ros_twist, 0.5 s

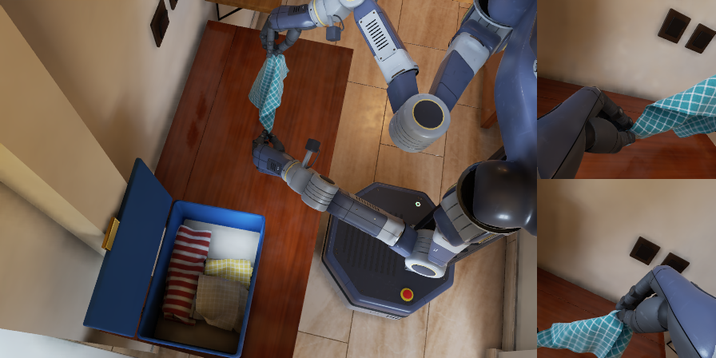R 532 -122 313, 26 24 -94, 96 -1 26, 0, tips 14 42 124, 21 52 126, 5 53 126, -12 47 122, -27 49 109. L 511 7 141, 22 -83 -51, -97 -21 -9, 0, tips 12 -41 125, 21 -51 126, 4 -49 126, -12 -47 122, -28 -49 109. Base. Camera 401 558 1233, 7 -37 -93, -97 -23 2

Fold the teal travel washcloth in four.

right_twist: {linear: {x: -0.034, y: -0.015, z: -0.034}, angular: {x: 0.21, y: -0.02, z: 0.04}}
right_gripper: {position: 0.000}
right_thumb: {thumb_x: 0.000, thumb_y: 0.000, thumb_z: 0.000}
right_index: {index_x: 0.000, index_y: 0.000, index_z: 0.000}
right_middle: {middle_x: 0.000, middle_y: 0.000, middle_z: 0.000}
right_ring: {ring_x: 0.000, ring_y: 0.000, ring_z: 0.000}
right_little: {little_x: 0.000, little_y: 0.000, little_z: 0.000}
left_twist: {linear: {x: -0.027, y: 0.053, z: 0.033}, angular: {x: 0.37, y: -0.01, z: -0.02}}
left_gripper: {position: 0.000}
left_thumb: {thumb_x: 0.000, thumb_y: 0.000, thumb_z: 0.000}
left_index: {index_x: 0.000, index_y: 0.000, index_z: 0.000}
left_middle: {middle_x: 0.000, middle_y: 0.000, middle_z: 0.000}
left_ring: {ring_x: 0.000, ring_y: 0.000, ring_z: 0.000}
left_little: {little_x: 0.000, little_y: 0.000, little_z: 0.000}
cmd_vel: {linear: {x: 0.000, y: 0.000}, angular: {z: 0.000}}
